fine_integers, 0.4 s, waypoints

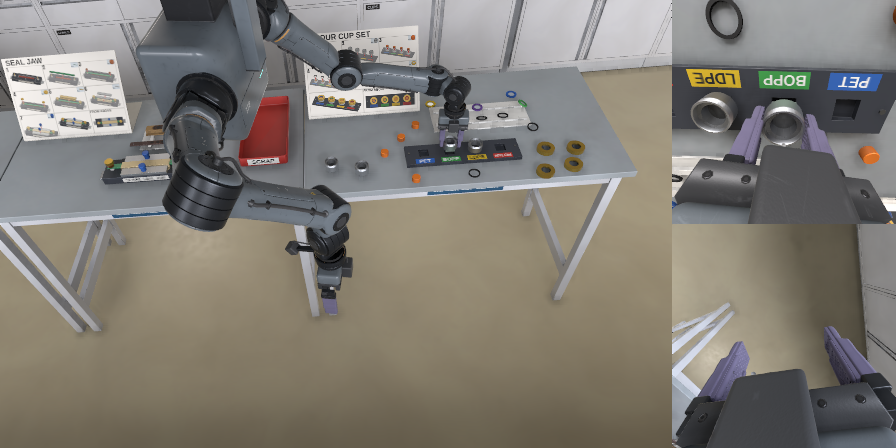R 322 -382 234, 0 0 -100, 0 -100 0, 94. L 603 352 56, 0 0 -100, -100 -2 0, 47. Base. Camera 485 -1020 1265, -14 62 -77, 99 14 -6
32235,-38174,23402,-31415,-4,-1,9400,60262,35162,5612,22422,-21971,48,4712,0,0,0

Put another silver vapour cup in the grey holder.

32233,-38175,23402,-31414,-4,-1,9400,60290,35276,3566,22426,-21945,26,4115,14,-12,0
